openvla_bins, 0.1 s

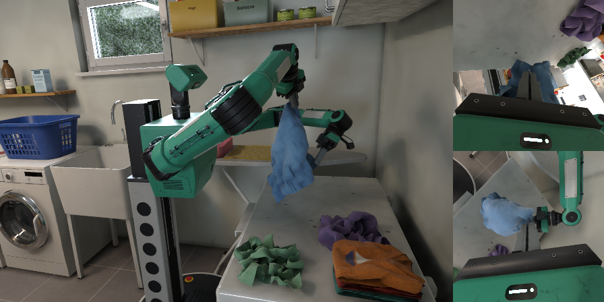R 253 -174 1147, 31 65 69, 66 -67 33, 2. L 362 45 1243, -54 82 -19, 4 -20 -98, 2. Base. Camera 551, -6 -96 -26

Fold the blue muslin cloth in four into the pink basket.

126 127 130 123 117 121 5 133 123 126 130 130 123 12 128 128 128
